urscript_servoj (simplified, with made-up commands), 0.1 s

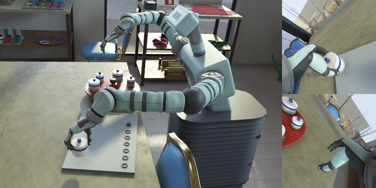R joints 127 107 -90 119 -113 74 -161, 558 -332 151, 0 0 -100, 100 9 0, 57, tips 13 4 105, 17 74 105, 3 74 105. L joints 111 84 -88 74 101 -64 54, 716 444 87, 0 1 -100, -96 -26 -1, 51, tips 13 -7 105, 18 -70 105, 4 -70 105. Torso joints 65. Base. Camera 675 1303 765, -17 -86 -48, -99 16 7
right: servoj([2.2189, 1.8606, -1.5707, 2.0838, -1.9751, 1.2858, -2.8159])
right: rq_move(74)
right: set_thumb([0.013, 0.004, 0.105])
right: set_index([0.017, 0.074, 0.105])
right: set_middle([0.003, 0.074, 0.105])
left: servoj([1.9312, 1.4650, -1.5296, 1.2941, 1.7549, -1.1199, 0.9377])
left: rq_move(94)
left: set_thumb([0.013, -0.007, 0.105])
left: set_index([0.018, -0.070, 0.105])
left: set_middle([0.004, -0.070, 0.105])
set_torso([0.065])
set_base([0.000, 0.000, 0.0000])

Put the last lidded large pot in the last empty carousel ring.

right: servoj([2.2184, 1.8597, -1.5711, 2.0827, -1.9748, 1.2852, -2.8158])
right: rq_move(73)
right: set_thumb([0.013, 0.004, 0.104])
left: servoj([1.9876, 1.5119, -1.5197, 1.4794, 1.7312, -1.2085, 1.0804])
left: rq_move(140)
left: set_thumb([0.014, -0.021, 0.103])
left: set_index([0.017, -0.059, 0.104])
left: set_middle([0.004, -0.066, 0.104])
set_base([0.000, 0.000, -0.0002])
